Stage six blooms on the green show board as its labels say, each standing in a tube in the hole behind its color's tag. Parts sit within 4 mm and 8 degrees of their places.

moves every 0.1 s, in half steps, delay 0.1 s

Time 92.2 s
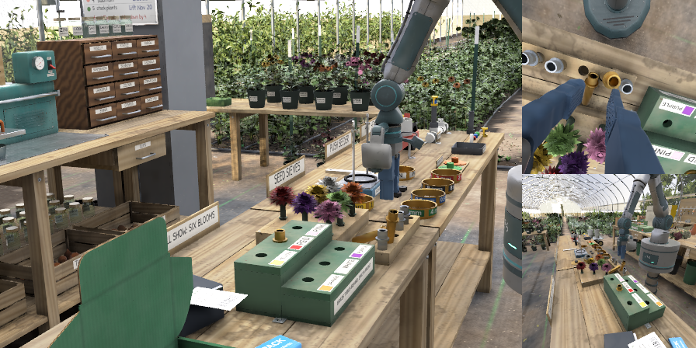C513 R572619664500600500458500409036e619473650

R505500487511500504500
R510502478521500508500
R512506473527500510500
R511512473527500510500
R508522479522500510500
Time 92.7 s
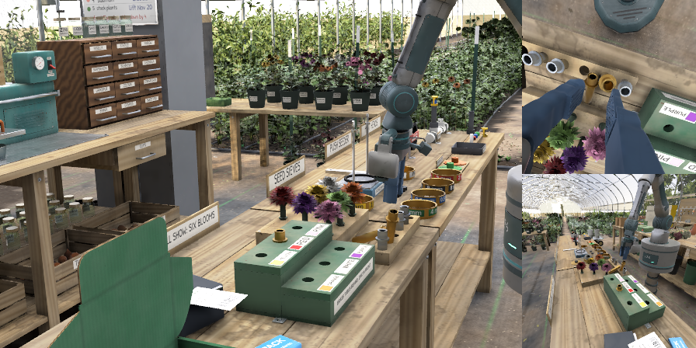C513 R574620660495599515457511410036e619472644

R503536492
R501544502
R500538511
R502526510
R502510505
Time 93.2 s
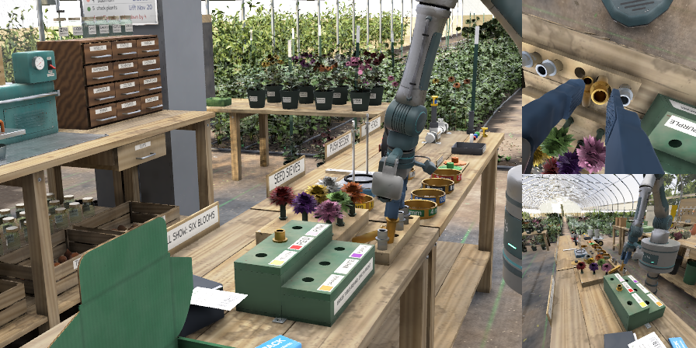C513 R574630660492597522457516411036e610478641

hold
hold
R502498499501500502480
hold
hold
hold
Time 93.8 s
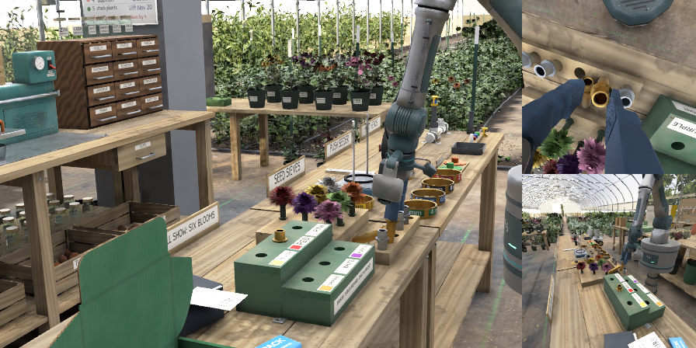C513 R574630660491597522457516411032e610478641

hold
hold
R502496499500500500493
R504480494500500500504
R505458491
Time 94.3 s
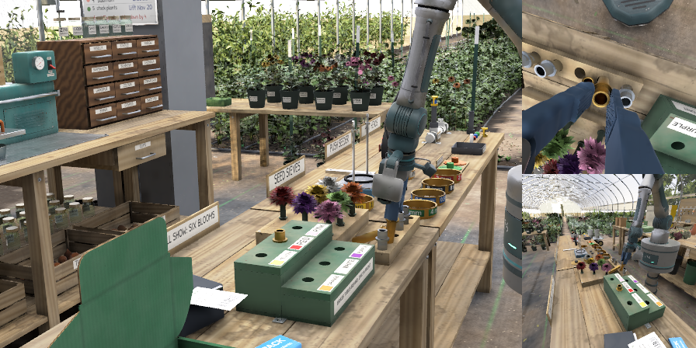C513 R574629660491597522457516411022e611478641

R507434490497500497500
R507420490491500495500
R503406492484502494500
R501398493479500492500
R488398484473500490500
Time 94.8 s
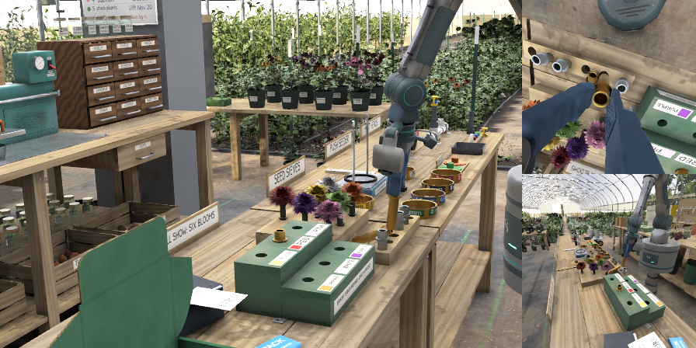C513 R575612658494599515456511411022e625468640

R467404467473500490500
R441426450481500493500
R421458436
R411486429
R408496426
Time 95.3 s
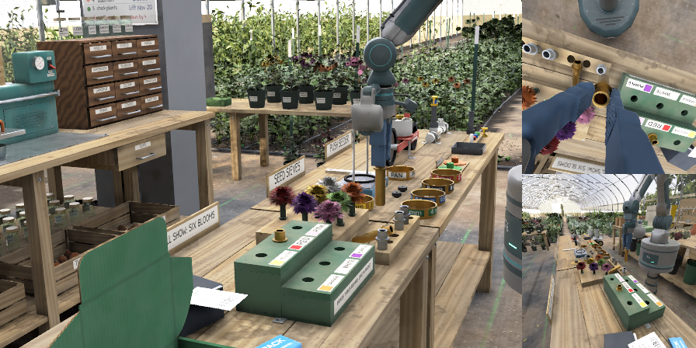C513 R559594645500600501457501410022e629466638

R409498428
R410498430498500501500
R408498431
R407500429
R407500429
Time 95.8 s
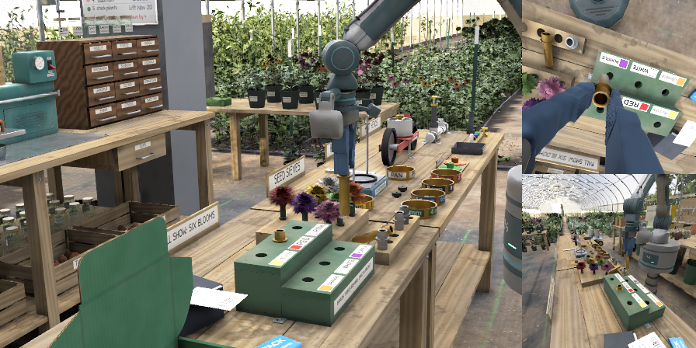C513 R538594629500600500457500410022e617473632

R409500428
R409498428
R407498429
R408498431
R408498431
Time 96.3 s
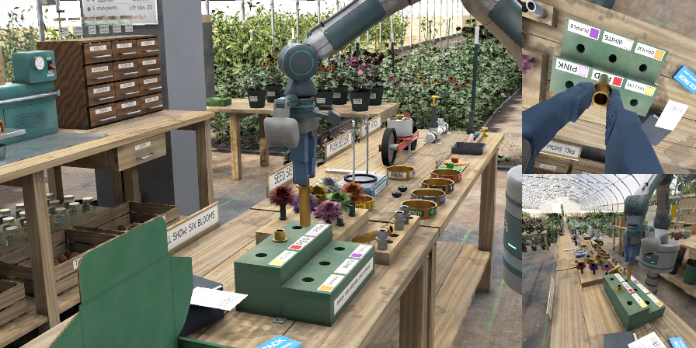C513 R512594608501600500457500410022e597491622

R410500432
R413504433
R432514448
R458524467
R482522489
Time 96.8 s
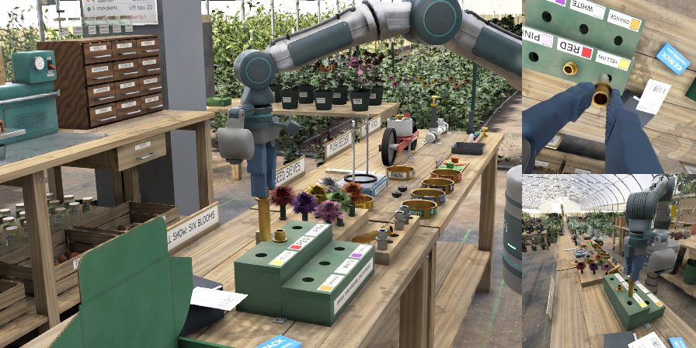C513 R493597594501600500457500410022e584513614

hold
hold
hold
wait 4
R504496505
hold
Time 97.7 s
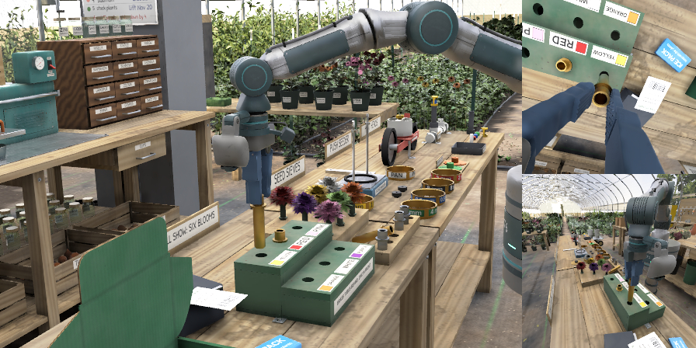C513 R492599593500600500457500410022e583514613

hold
hold
R504512503
R504526503
R504536503
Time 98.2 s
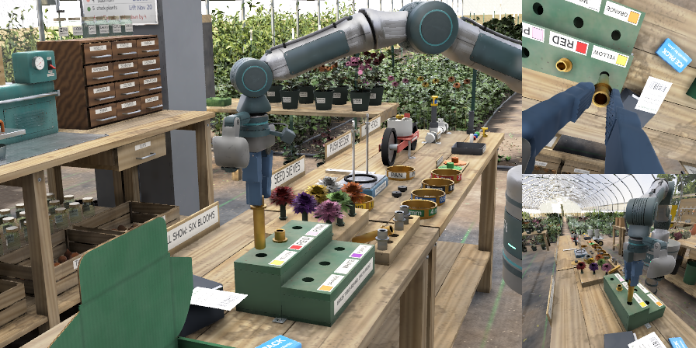C513 R492601594500600500457500410022e583515613

R503536501
R504550503
R504566503
R504580503
R504580503
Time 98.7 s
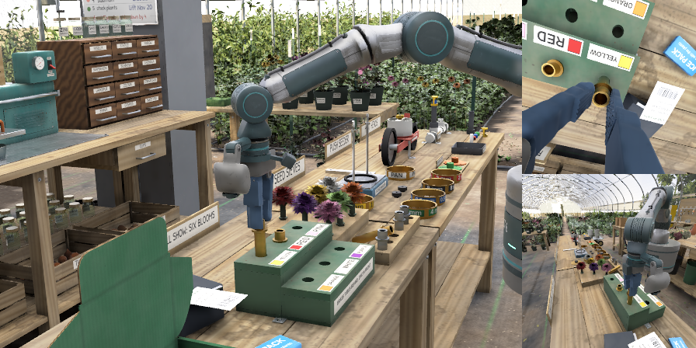C513 R492617594500600500457500410022e580522613

R502562504
R502538504501500502514
R501516502
hold
hold
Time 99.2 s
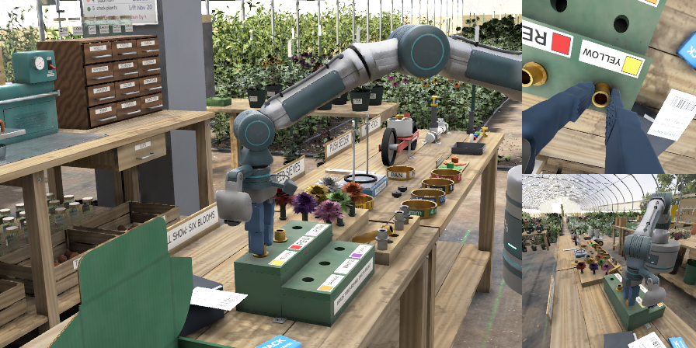C513 R492626594499600500457500410029e579526612

R502496499
R504494500
hold
hold
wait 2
R503478501
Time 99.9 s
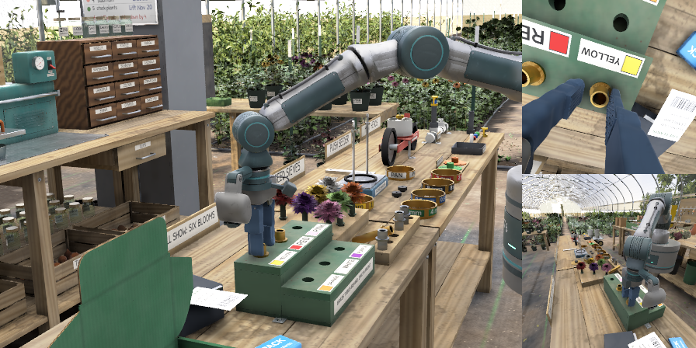C513 R492627594499600500457500410037e579527612

R504456505
R515432513
R533426529
R556446549500502500500
R574476569501502502500
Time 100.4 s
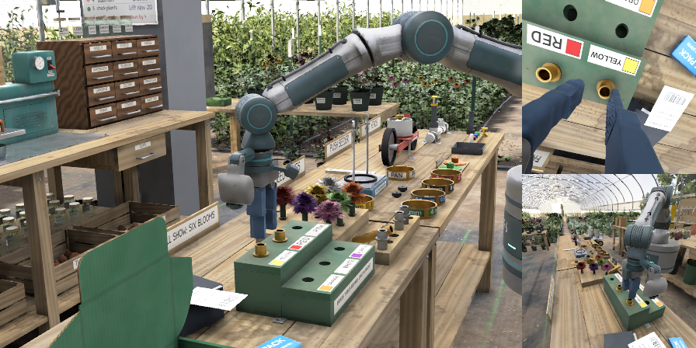C513 R494616596499600500457500410037e582517614

R586498579501502502500
R586500578501502502500
R586500578
R587500578503502501500
R587500578
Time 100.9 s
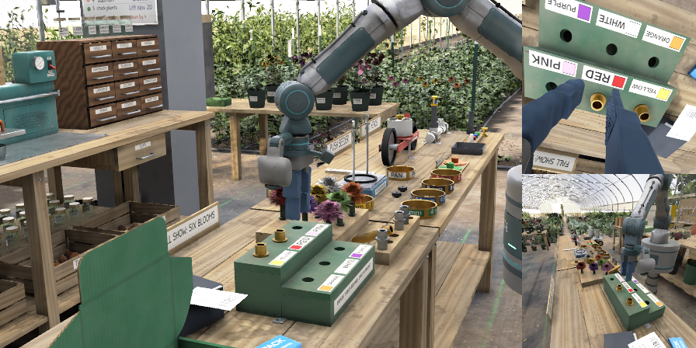C513 R514614614497600501456499410037e594495623

R586498576503504501500
R585498576
R586500578
R585500578503502501500
R584500576
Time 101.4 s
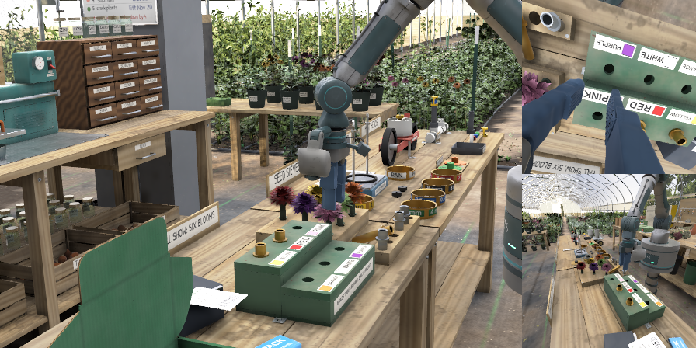C513 R535614633496600502454500411037e605482633

R584500576503502501500
R586500577503502501500
R586500577
R587500574501502502500
R585506575501504502500
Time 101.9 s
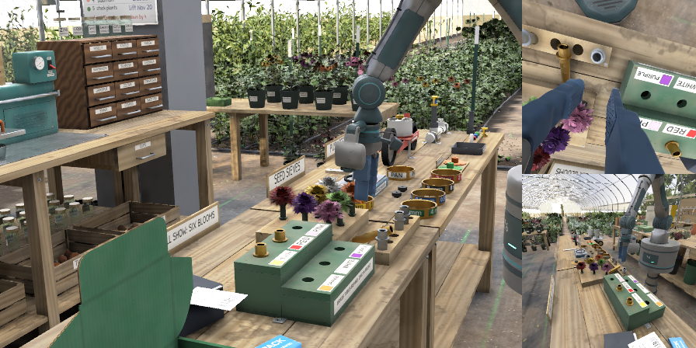C513 R556615653494600503453500412037e616474642

R582518572503504501500
R566544558
R545568539
R524568519
R510552506
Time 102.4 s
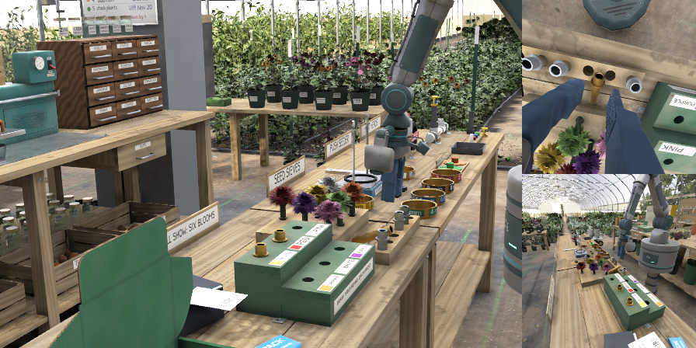C513 R574624668493600504451500413037e618474652

R504524500
hold
R502498499501500502500
hold
R501498497
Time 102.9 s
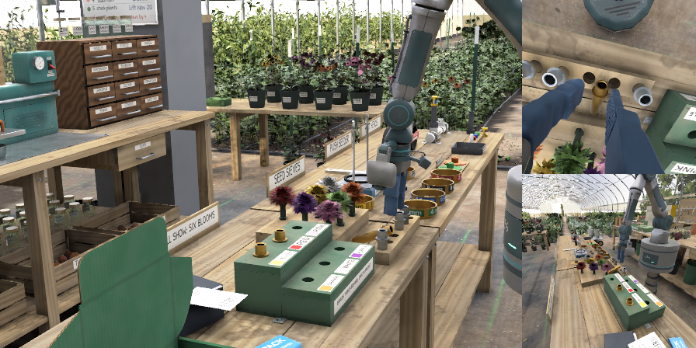C513 R575631669493600504451500413037e613479655

R501506497
R501524497501500502500
R501542497
R500550500
R499544503
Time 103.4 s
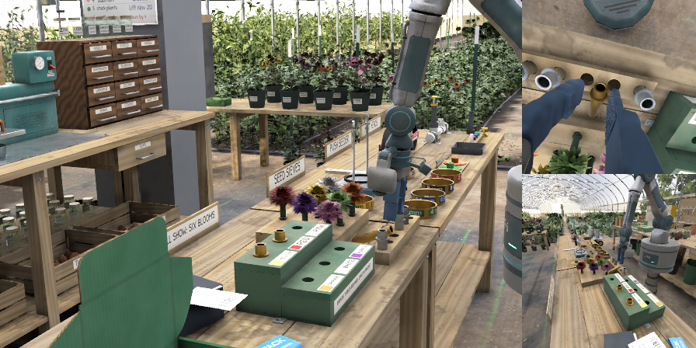C513 R575636669492600505451500413037e609482656

R500532504
R502516503
R503506501
hold
hold
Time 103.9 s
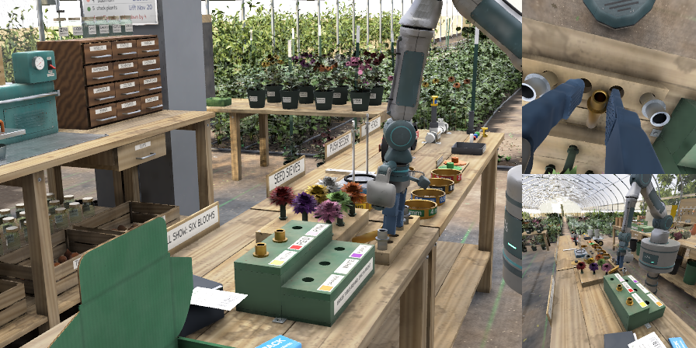C513 R575643670492600505451500413037e603488658

R502496499500500500478
hold
hold
hold
hold
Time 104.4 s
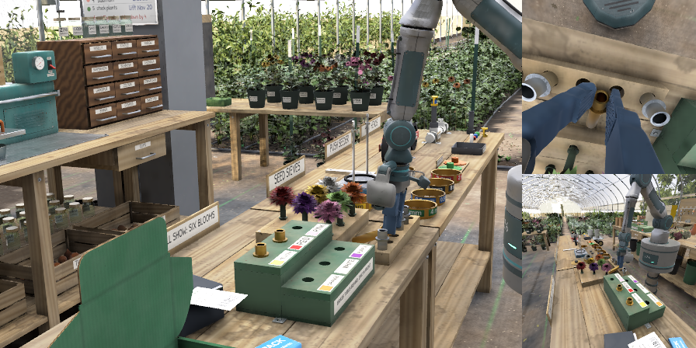C513 R575643670492600505451500413020e603488658

R502498499501500502493
R507492496501500502504
R517482490
R524470486
R526462485
